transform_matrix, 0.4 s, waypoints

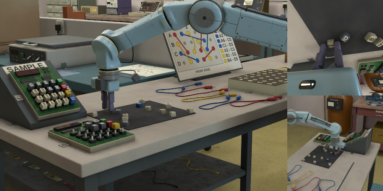R 411 -606 884, 1 0 -100, 8 100 0, 23. Camera 1334 548 1259, -66 -71 -23, -73 68 -2
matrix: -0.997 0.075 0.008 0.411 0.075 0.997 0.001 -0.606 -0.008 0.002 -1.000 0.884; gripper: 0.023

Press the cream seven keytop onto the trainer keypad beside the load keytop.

matrix: -0.997 0.073 0.008 0.411 0.074 0.997 0.002 -0.606 -0.008 0.002 -1.000 0.883; gripper: 0.000
